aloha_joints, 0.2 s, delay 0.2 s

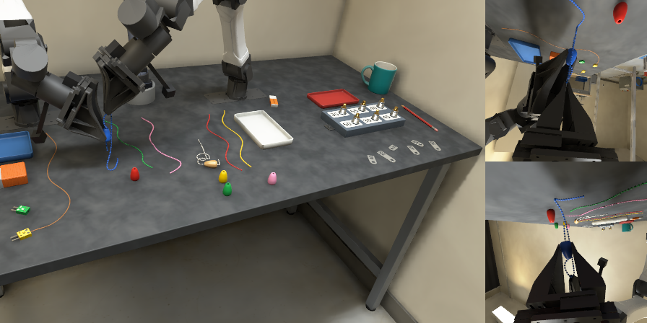R joints 5 -27 151 9 41 -40, 316 -168 87, 42 79 -44, -90 43 -8, 19. L joints 55 24 80 32 68 -21, 317 -149 148, 7 -75 -66, 100 10 0, 3. Camera 1101 -306 582, -69 44 -57, 46 88 12
[0.954, 0.411, 1.402, 0.553, 1.185, -0.361, 0.04, 0.083, -0.468, 2.636, 0.150, 0.713, -0.705, 0.25]

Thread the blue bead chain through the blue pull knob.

[0.952, 0.411, 1.421, 0.542, 1.184, -0.362, 0.04, 0.083, -0.468, 2.636, 0.150, 0.713, -0.705, 0.24]
